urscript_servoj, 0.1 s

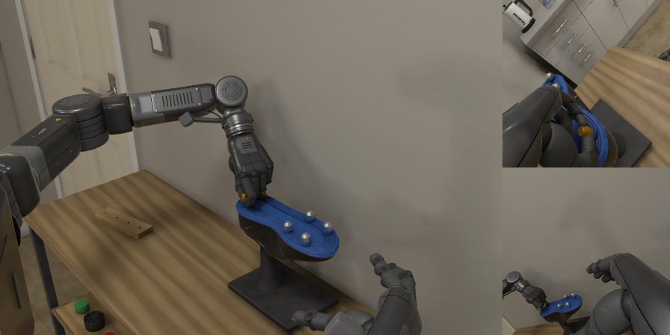R joints 38 38 -15 109 -77 53 -146, 463 -98 356, -21 95 -22, 93 27 25, 96, tips 15 -12 123, 21 106 124, 4 106 125, -13 107 122, -28 104 102. L joints 97 67 -93 70 128 -86 -81, 464 417 206, 0 -1 -100, -10 99 -1, 4, tips 18 -33 107, 18 -59 108, 6 -45 63, -10 -43 56, -22 -41 50. Torso joints 299. Base. Camera 246 -623 785, 20 88 -43, 97 -24 -6
servoj([0.6668, 0.6633, -0.2541, 1.8949, -1.3353, 0.9237, -2.5465]) # right
rq_move(0) # right
set_thumb([0.015, -0.012, 0.123]) # right
set_index([0.021, 0.106, 0.124]) # right
set_middle([0.004, 0.106, 0.125]) # right
set_ring([-0.013, 0.107, 0.122]) # right
set_little([-0.028, 0.104, 0.102]) # right
servoj([1.6888, 1.1765, -1.6169, 1.2285, 2.2332, -1.5078, -1.4224]) # left
rq_move(244) # left
set_thumb([0.018, -0.033, 0.107]) # left
set_index([0.018, -0.059, 0.108]) # left
set_middle([0.006, -0.045, 0.063]) # left
set_ring([-0.010, -0.043, 0.056]) # left
set_little([-0.022, -0.041, 0.050]) # left
set_torso([0.299])
set_base([0.000, 0.000, 0.0000])

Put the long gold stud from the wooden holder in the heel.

servoj([0.6660, 0.6634, -0.2537, 1.8950, -1.3350, 0.9236, -2.5469]) # right
servoj([1.6911, 1.1980, -1.6141, 1.2606, 2.2254, -1.4694, -1.3615]) # left
rq_move(243) # left
set_thumb([0.018, -0.032, 0.107]) # left
set_index([0.018, -0.060, 0.108]) # left
set_little([-0.021, -0.041, 0.050]) # left
set_base([0.000, 0.000, -0.0001])
